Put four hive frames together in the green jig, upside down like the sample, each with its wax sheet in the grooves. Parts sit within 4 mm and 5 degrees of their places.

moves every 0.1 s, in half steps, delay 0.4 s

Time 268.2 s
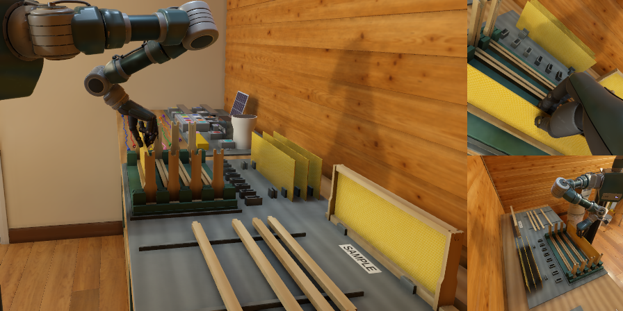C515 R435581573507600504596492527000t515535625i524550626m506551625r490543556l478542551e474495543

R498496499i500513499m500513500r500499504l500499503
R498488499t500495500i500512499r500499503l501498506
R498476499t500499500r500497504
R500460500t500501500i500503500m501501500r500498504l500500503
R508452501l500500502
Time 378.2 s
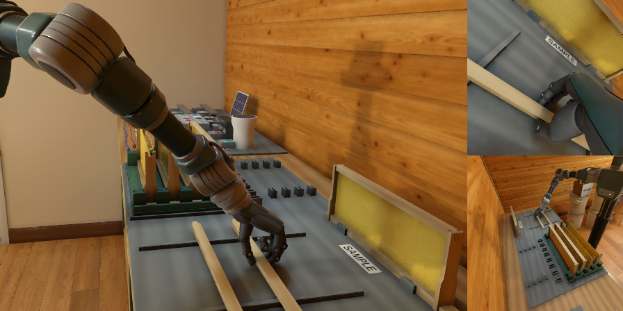C515 R515611455500600500597500525018t515530624i524564626m507563625r490540566l479539559e443507409

R496450501t504533485i498482493m499482492r500500497l501501497e481490479
R492428504t504532485m498483492r500500497e470490469
R491408508t503530487i498484494m498484493l500500498e467484466
R489396515t503526489i497486495m499486493r500500497l500500498
R482394530t502522492i498488496m501488495l500500498
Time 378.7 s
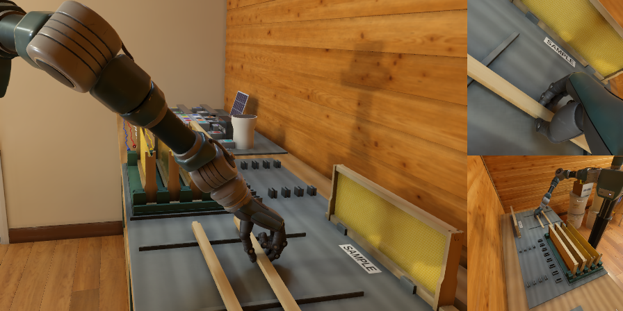C515 R515609455501600500597499525014t515532624i523561625m507561625r490540564l479539557e442507408

R474402542t502519493i499490496m501490495r500501497l500501498
R467414559t501517494i499490497m500491496l500501498
R460428571t501515495i499492497m499492496
R455444582r499501498l500501499
R450458589t501518494i498491497m500491496
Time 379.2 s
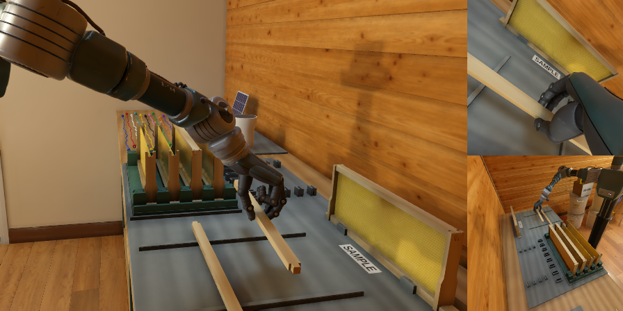C515 R513585458501600500597499525014t515532624i523561625m506561625r490540559l479540553e434503399

R449470595t502521493i498490497m500489496
R446478596t502525490i498488496m499487494r500502499
R445484598t502526490i498487496
R445490598t502525490m499487494e551480563
R445494598500498500500t502524491i498488496e555474572
